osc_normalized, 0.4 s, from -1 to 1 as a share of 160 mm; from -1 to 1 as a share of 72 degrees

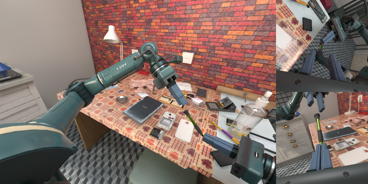R 429 6 140, 17 98 -9, 98 -17 0, 1. L 453 113 228, -13 -74 -66, -72 -39 58, 30. Base. Head 35 30. Camera 103 52 455, 71 49 -51, 57 -82 0

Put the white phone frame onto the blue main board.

[-0.001, 0.002, 0.002, 0.000, 0.000, 0.000, 1.00, -0.019, -0.032, -0.062, -0.012, 0.005, -0.001, 0.45, 0.000, 0.000, 0.000, 0.000, 0.000]
